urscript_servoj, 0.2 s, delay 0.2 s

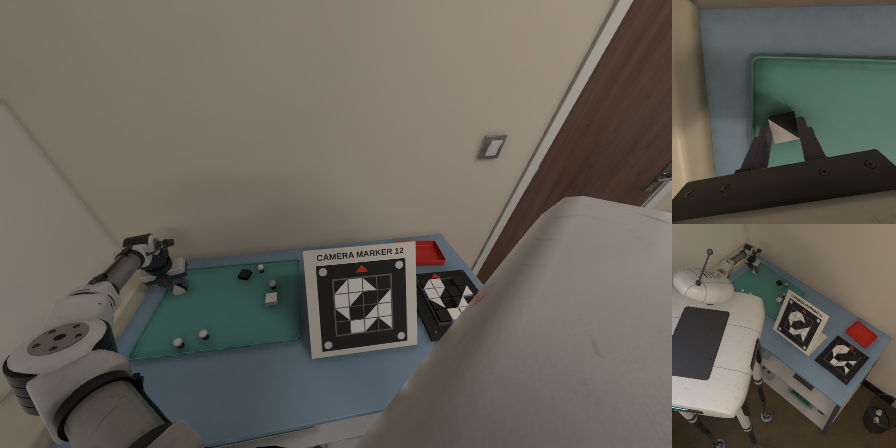R joints -28 90 108 48 -102 -64 -1, 962 39 30, 20 -6 -98, -31 -95 0, 35. Torso joints 658. Base. Head -40 37. Camera 236 -56 664, 61 -52 -60, -65 -76 0
servoj([-0.4811, 1.5696, 1.8914, 0.8436, -1.7806, -1.1222, -0.0235])
rq_move(175)
set_torso([0.658])
set_base([0.000, 0.000, 0.0000])
set_head([-0.7059, 0.6446])

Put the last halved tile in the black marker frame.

servoj([-0.4877, 1.6244, 1.9205, 0.8807, -1.8276, -1.1286, -0.0495])
rq_move(254)
set_torso([0.656])
